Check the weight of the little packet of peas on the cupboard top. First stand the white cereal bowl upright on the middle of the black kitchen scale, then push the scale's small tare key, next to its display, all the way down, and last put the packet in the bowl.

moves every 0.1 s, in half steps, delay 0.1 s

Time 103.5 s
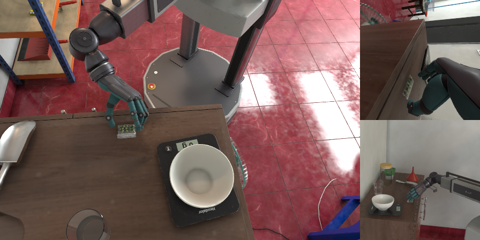C560 R474653328497569427600496492063t515509622i521586623m504587623r487587620l472588605e463616383

hold
hold
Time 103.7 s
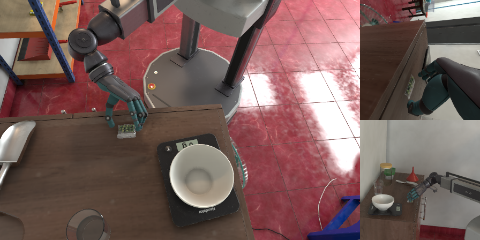C560 R474653328498569428600495493063t515509622i521587623m504587623r487587620l472588605e462616383

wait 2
R499500498
hold
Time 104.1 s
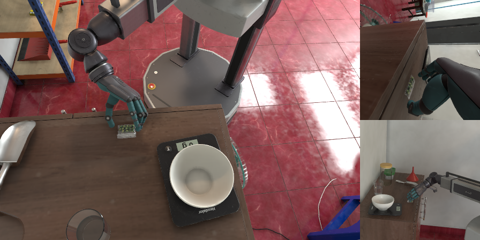C560 R474653328498569428600495493063t515509622i521587623m504587623r487587620l472588605e462616382

R500500500
hold
